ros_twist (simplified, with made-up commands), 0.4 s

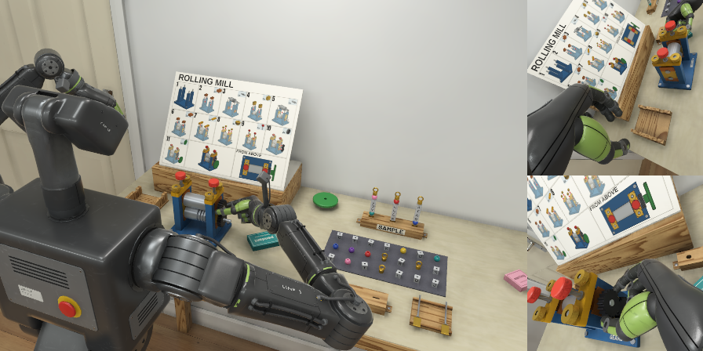R 458 -93 102, -7 95 -32, 97 -2 -26, 24, tips 14 20 124, 15 74 125, 7 45 63, -10 43 56, -22 42 51. L 454 261 272, 0 0 -100, -71 70 0, 35, tips 15 -22 124, 24 -71 125, 6 -72 125, -10 -40 66, -21 -39 59. Base. Camera -484 -546 821, 81 29 -51, 35 -94 2

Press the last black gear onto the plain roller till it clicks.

right_twist: {linear: {x: 0.001, y: -0.007, z: 0.001}, angular: {x: 0.00, y: 0.00, z: 0.00}}
right_gripper: {position: 0.032}
right_thumb: {thumb_x: 0.002, thumb_y: -0.008, thumb_z: 0.000}
right_index: {index_x: 0.000, index_y: 0.011, index_z: 0.000}
right_middle: {middle_x: -0.001, middle_y: -0.005, middle_z: 0.022}
right_ring: {ring_x: 0.001, ring_y: -0.008, ring_z: 0.014}
right_little: {little_x: 0.000, little_y: -0.005, little_z: 0.012}
left_twist: {linear: {x: 0.000, y: 0.000, z: 0.000}, angular: {x: 0.00, y: 0.00, z: 0.00}}
left_gripper: {position: 0.035}
left_thumb: {thumb_x: 0.000, thumb_y: 0.000, thumb_z: 0.000}
left_index: {index_x: 0.000, index_y: 0.000, index_z: 0.000}
left_middle: {middle_x: 0.000, middle_y: 0.000, middle_z: 0.000}
left_ring: {ring_x: 0.000, ring_y: 0.000, ring_z: 0.000}
left_little: {little_x: 0.000, little_y: 0.000, little_z: 0.000}
cmd_vel: {linear: {x: 0.000, y: 0.000}, angular: {z: 0.000}}
